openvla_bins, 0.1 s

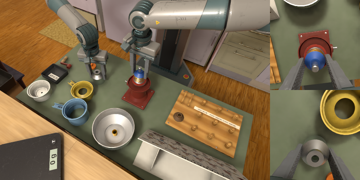R -194 -74 893, -1 58 81, -99 -14 9, 61. L 21 -74 723, -1 58 81, -87 -41 28, 50. Base. Camera 716, 2 -58 -82

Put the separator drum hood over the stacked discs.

128 128 128 128 128 128 109 128 128 128 128 128 128 125 128 128 128
